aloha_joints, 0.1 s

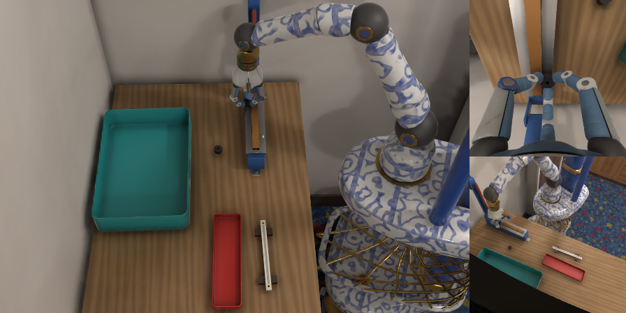R joints 13 27 14 92 -7 62 11, 546 -25 90, 0 0 -100, 99 -14 0, 18, tips 0 -17 146, 15 9 146, -15 10 146. Torso joints 399. Camera 159 1132 1448, 21 -56 -80, -94 -33 -2
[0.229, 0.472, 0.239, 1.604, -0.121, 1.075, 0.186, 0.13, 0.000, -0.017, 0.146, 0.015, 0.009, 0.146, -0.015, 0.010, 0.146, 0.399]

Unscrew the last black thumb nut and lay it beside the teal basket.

[0.328, 0.484, 0.373, 1.605, -0.189, 1.085, -0.284, 0.02, 0.000, -0.005, 0.140, 0.002, -0.001, 0.138, 0.001, 0.000, 0.137, 0.399]
